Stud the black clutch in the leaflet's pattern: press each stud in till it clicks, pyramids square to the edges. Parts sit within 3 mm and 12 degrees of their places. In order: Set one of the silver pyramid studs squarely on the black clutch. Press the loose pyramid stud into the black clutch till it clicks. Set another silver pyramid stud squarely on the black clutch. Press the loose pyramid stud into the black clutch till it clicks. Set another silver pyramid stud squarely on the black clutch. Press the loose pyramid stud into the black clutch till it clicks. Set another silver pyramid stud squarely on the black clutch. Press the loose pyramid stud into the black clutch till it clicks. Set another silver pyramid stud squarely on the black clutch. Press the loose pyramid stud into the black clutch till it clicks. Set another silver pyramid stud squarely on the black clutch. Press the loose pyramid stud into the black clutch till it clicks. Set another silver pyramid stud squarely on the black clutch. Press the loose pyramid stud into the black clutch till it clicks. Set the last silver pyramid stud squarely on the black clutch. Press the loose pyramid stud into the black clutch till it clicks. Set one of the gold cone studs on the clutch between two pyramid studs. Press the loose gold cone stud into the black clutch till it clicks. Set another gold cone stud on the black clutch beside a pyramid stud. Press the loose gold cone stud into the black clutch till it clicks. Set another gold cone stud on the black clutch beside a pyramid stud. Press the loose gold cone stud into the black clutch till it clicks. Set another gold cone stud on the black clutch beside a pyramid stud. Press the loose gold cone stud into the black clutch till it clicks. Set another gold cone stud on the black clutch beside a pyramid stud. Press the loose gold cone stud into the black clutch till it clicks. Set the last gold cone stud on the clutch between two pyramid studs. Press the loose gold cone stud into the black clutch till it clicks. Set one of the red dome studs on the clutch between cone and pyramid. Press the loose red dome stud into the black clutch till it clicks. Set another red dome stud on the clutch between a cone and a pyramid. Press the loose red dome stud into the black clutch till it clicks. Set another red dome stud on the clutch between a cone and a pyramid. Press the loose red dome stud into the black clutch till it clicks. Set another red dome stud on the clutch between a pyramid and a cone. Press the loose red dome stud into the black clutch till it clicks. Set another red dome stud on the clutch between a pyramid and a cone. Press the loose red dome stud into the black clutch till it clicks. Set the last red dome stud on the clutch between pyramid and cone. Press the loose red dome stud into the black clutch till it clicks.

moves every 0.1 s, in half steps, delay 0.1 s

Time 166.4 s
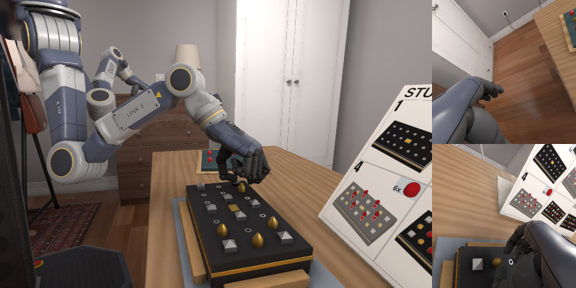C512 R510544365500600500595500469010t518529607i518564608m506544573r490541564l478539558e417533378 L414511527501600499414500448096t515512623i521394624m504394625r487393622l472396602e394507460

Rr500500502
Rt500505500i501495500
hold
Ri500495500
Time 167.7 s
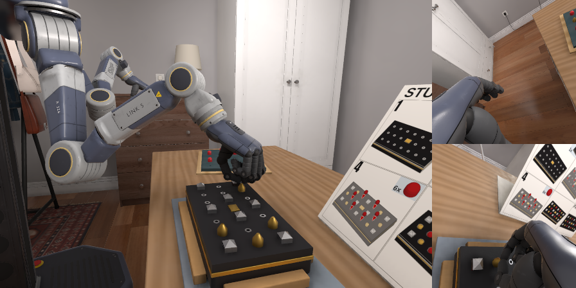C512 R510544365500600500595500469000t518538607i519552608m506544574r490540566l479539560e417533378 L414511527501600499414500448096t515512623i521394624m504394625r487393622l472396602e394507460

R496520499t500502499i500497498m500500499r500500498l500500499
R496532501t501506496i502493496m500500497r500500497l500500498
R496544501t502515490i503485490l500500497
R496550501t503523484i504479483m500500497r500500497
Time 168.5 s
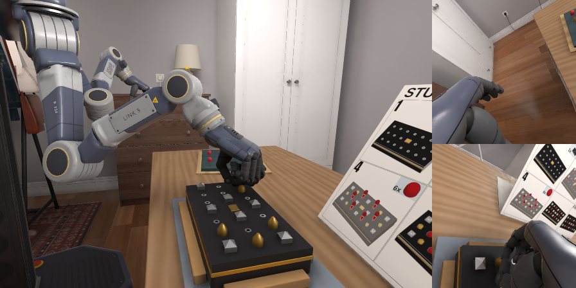C512 R510546365503600499595496469000t517540603i520550604m506544569r490540561l479539555e415535380 L413511527501600499414501448096t515512623i521394624m504394625r487393622l472396602e394507459

hold
R496536501t500489504i497515504
R496508501t500490504i497516504m500500502
R497488505t500489505
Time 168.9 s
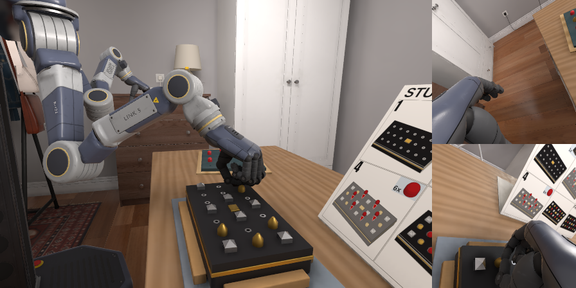C512 R511546365502600499595497469000t517539602i520551604m506544573r491540566l479539559e416534379 L413511527501600499414500448096t515512623i521394624m504394625r487393622l472396602e394507459

R495474513t500489506
R495476536
R504486565t500499500
R510496586e530490506
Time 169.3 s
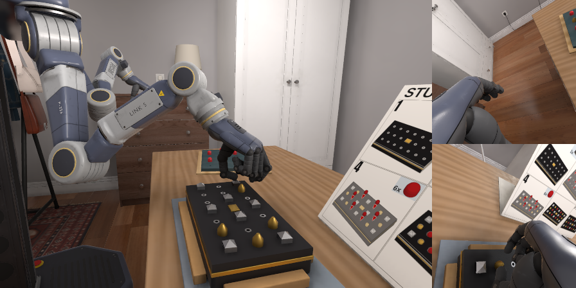C512 R511542370500600500595500469013t517526607i517566608m506544574r490540566l479539559e419533379 L414511527501600499414501448096t515512623i521394624m504394625r487393622l472396602e395507460

R515502597e534490507
R516502601e538488514
R512502604e541486518
R512504604
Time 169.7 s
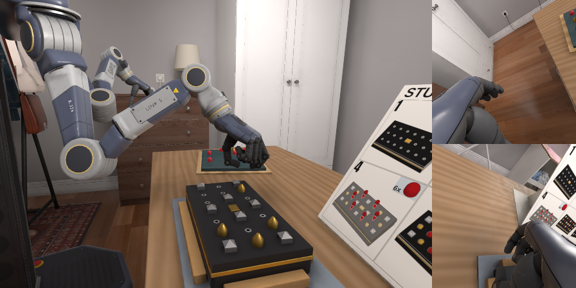C512 R515542389500600500595500469012t517528606i517566608m506544574r490540566l479539559e423533382 L414511527501600499414500448096t515512623i521394624m504394625r487393622l472396602e395507460

R514508601
R514508601
R512510602
R512510604
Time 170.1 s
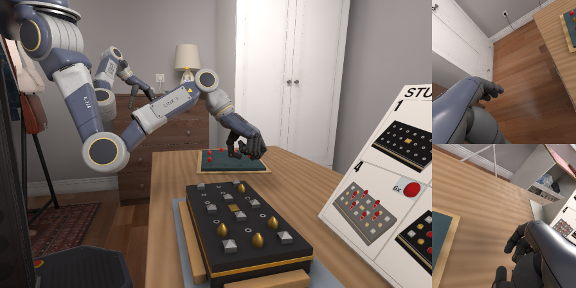C512 R519544415500600500595500469012t517528606i517566608m506544574r490540566l479539559e433530389 L414511527501600499414500448096t515512623i521394624m504394625r487393622l472396602e394507460

R514508603
R514508601
R511510600502498500500e548468543
R512510602e547464547
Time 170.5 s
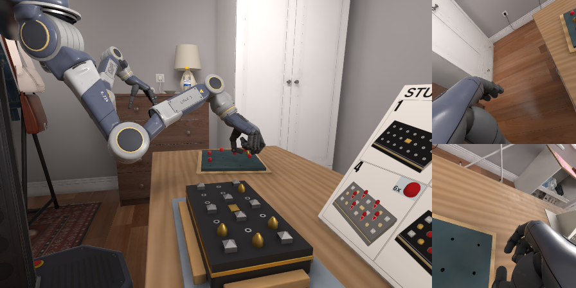C512 R522546435500600499595500469012t517528606i517566608m506544574r490540566l479539559e440526396 L414511527501600499414500448096t515512623i521394624m504394625r487393622l472396602e394507460

R514508601e545460558
R513508599
R511510598
R509512588
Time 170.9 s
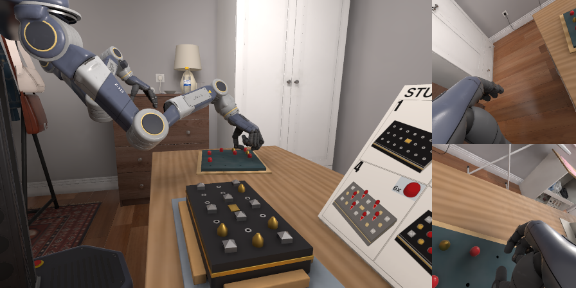C512 R526548457500600500595500469012t517528606i517566608m506544574r490540566l479539559e449519408 L414511527501600499414500448096t515512623i521394624m504394625r487393622l472396602e394507460

R508512574
R505512554
R501510535
R497506517
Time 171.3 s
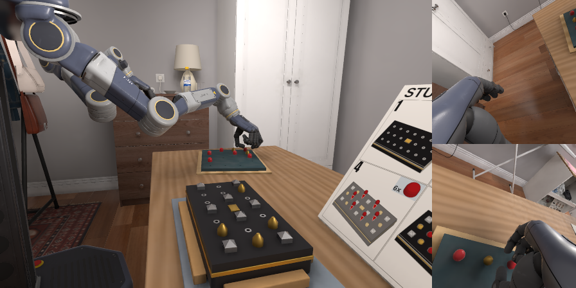C512 R528551474500600500595500469012t517528606i517566608m506544574r490540566l479539559e452512421 L414511527501600499414500448096t515512623i521394624m504394625r487393622l472396602e394507459

hold
R496498501
hold
hold
R496514499
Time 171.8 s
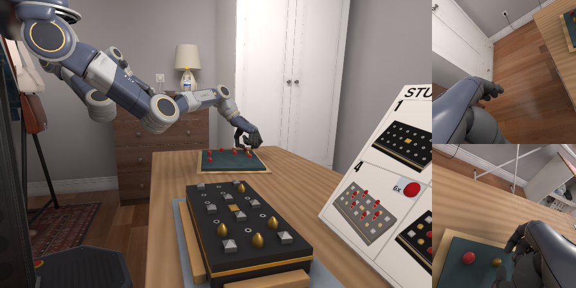C512 R529551477500600500595500469012t517528606i517566608m506544574r490540566l479539559e452511423 L414511527501600499414500448096t515512623i521394624m504394625r487393622l472396602e394507459

R496528499
R496528499
R496520499
hold
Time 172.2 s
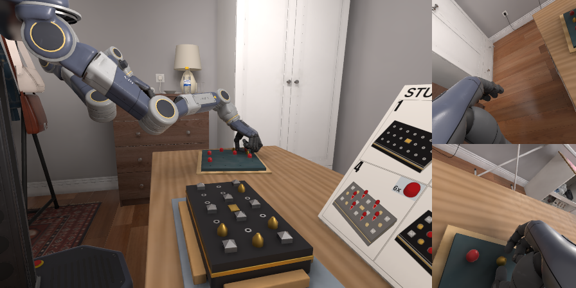C512 R529556477500600500595500469012t517528606i517566608m506544574r490540566l479539559e451512423 L414511527501600499414500448096t515512623i521394624m504394625r487393622l472396602e394507459

hold
hold
R496502499t500504500i500496501
Rt500505500
Ri500495501
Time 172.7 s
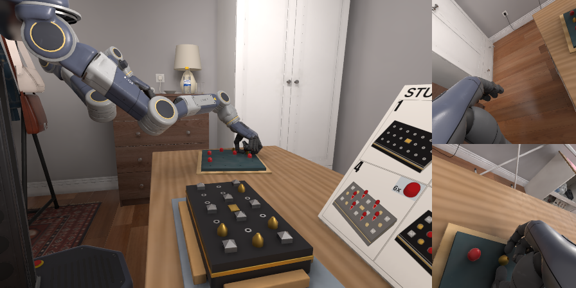C512 R529557477500600500595500469011t517528606i517565607m506543574r490540566l479539559e451512423 L414511527501600499414500448096t515512623i521394624m504394625r487393622l472396602e394507459

Ri500495500
Rt500502500i500495500
Rt500497500i500495500
Rt500499499i500499499
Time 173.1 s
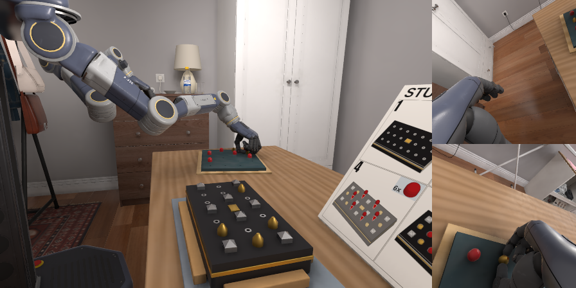C512 R529557477500600500595500469004t517532607i518560608m506543574r490540566l479539559e451512423 L414511527501600499414500448096t515512623i521394624m504394625r487393622l472396602e394507459

Rt501502498i501497498m500500497r500500497l500500498
R494500499t501504498i500499499
R494490499t501504498i501497499m500500497l500500497
R495478497t500503499m500500497r500500497
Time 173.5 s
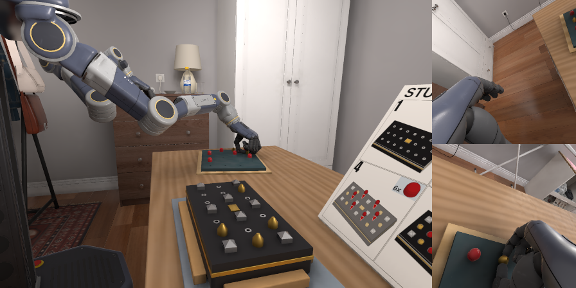C512 R529557477500600500595500469004t518532606i519559607m506544572r491540564l479539558e451512423 L414511527501600499414500448096t515512623i521394624m504394625r487393622l472396602e394507459

R494460489m500500497l501501498
R488452474i500496498m500500497r500500497l501501498
R478464443500498500500m500500497r499500497l500501498e502514453
R469482415
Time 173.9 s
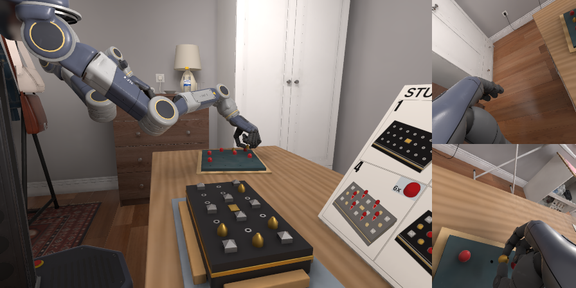C512 R527548472500600501595500470003t518533606i518559607m506544568r491540561l479540555e451514417 L414511527501600499414500448096t515512623i521394624m504394625r487393622l472396602e394507459

R466490401498498500500m500500497r500501498l500500498
R464490397498496500500
R462490398
R464492397m500501499r499501499l500501499
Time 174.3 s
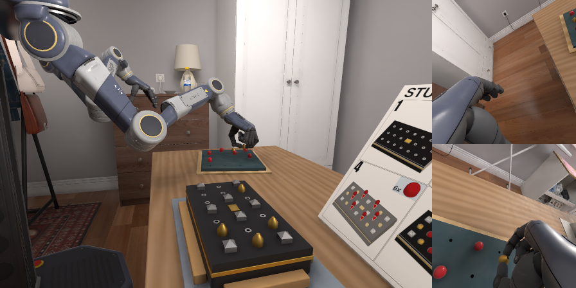C512 R520546450500600501596500472003t518533606i518559607m506544565r490541558l479540553e442524401 L414511527501600499414500448096t515512623i521394624m504394625r487393622l472396602e394507460

R464492397498498500500e457528444
R463490395e454524448
R464490397500496500500e452522457
R464490397
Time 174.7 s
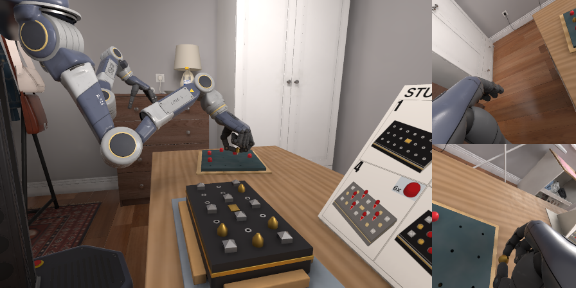C512 R514544430500600500596500473004t518533606i518559607m506544564r490542558l478541552e433530392 L414511527501600499414500448096t515512623i521394624m504394625r487393622l472396602e394507460

R464492397498498500500
R464492397
R464490397498498500500
R462490398
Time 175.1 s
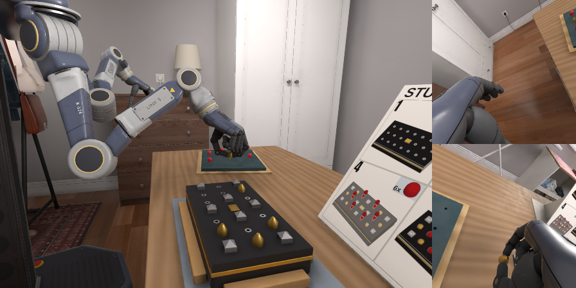C512 R505541404501600500597500475004t518533606i518559607m506545564r490542558l478541552e417536387 L414511527501600499414500448096t515512623i521394624m504394625r487393622l472396602e394507460

R462492398500498500500
R464492397500496500500
R464494399e487498476
R464498401498498502500e491496475
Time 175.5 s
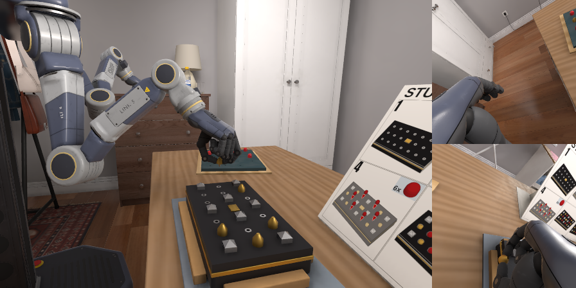C512 R497539381501600501597499477004t518533606i518559607m506545564r490542558l478541552e409538385 L414511527501600499414500448096t515512623i521394624m504394625r487393622l472396602e394507460

R469504415e496496480
R475508432500498500500
R481512451
R487512470498498500500
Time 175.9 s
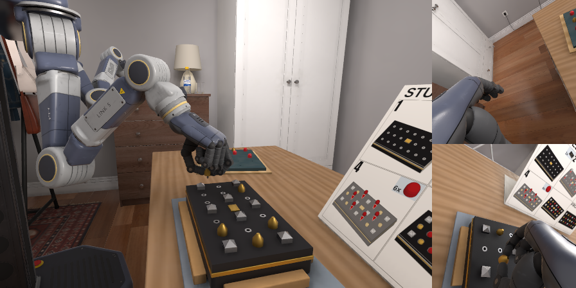C512 R492540365500600501598500478004t518533606i518559607m506545564r490542558l478541552e407538383 L414511527501600499414500448096t515512623i521394624m504394625r487393622l472396602e395507460

R491506488
R495502497
hold
hold
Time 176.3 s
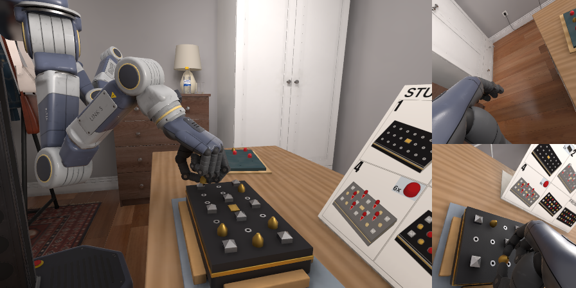C512 R491542360500600500598500479004t518533606i518559607m506545564r490542558l478541552e406538384 L414511527501600499414500448096t515512623i521394624m504394625r487393622l472396602e395507460

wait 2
R497510503
R497522505
R497522505
R498516502
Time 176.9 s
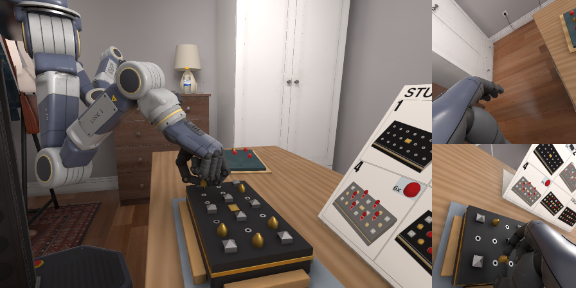C512 R491545361500600500598500479004t518533606i518559607m506545564r490542558l478541552e404539386 L414511527501600499414500448096t515512623i521394624m504394625r487393622l472396602e395507460

R496512501
R496510501
R498510498
R496510499
